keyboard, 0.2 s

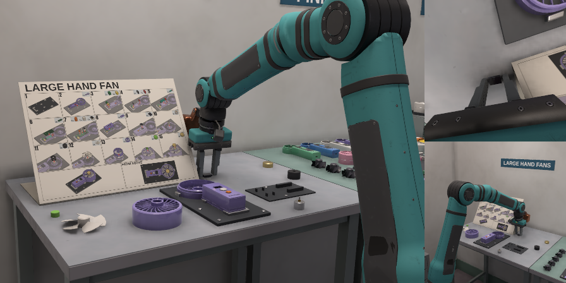R -6 356 1330, -7 99 12, -89 0 -46, 33. Camera 373, 0 20 98, 100 -2 0

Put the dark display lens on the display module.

> x17
